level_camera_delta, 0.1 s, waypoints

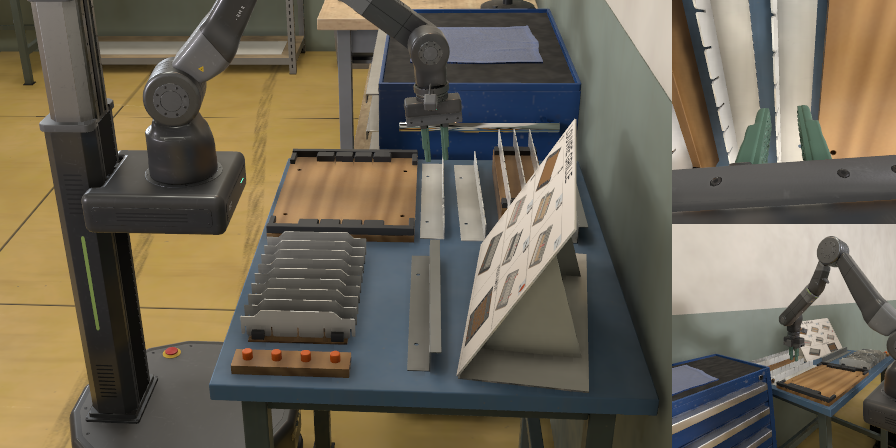R 185 758 1797, 9 100 -1, -100 9 2, 24. Base. Camera 853, -1 45 89, 100 3 0

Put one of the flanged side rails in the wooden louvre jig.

R510532484500508498500 B500499500
